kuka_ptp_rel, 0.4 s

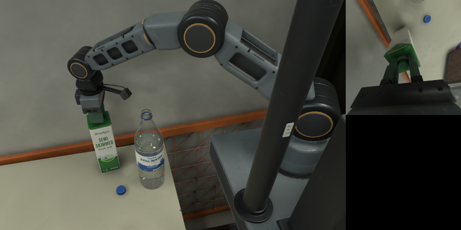R joints -63 51 69 0 60 -19, 324 513 239, 1 0 -100, -99 14 -1, 26. Torso joints 580. Camera -385 417 850, 73 -14 -67, -20 -98 -1

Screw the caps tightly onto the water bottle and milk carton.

PTP_REL {A1 -0.14, A2 0.13, A3 0.40, A4 -0.33, A5 -0.72, A6 46.17}
GRIP(0.0)
